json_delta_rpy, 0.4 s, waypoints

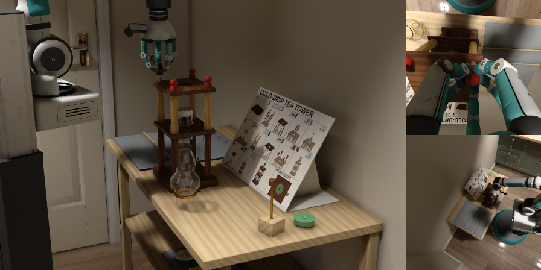R 391 -69 363, 0 0 -100, 92 40 0, 13, tips 0 -15 144, 14 -5 144, 8 12 145, -9 12 145, -14 -4 145. Base. Camera -580 -1522 715, 59 75 -31, 79 -62 0

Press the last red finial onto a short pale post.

{"arm": {"position": {"x": 0.0, "y": 0.3, "z": -9.9}, "grip": 0.15, "thumb": {"thumb_x": 0.0, "thumb_y": 28.0, "thumb_z": -22.0}, "index": {"index_x": -34.8, "index_y": 11.6, "index_z": -31.3}, "middle": {"middle_x": -20.5, "middle_y": -31.9, "middle_z": -32.1}, "ring": {"ring_x": 20.0, "ring_y": -33.0, "ring_z": -32.0}, "little": {"little_x": 37.5, "little_y": 10.6, "little_z": -34.5}}}
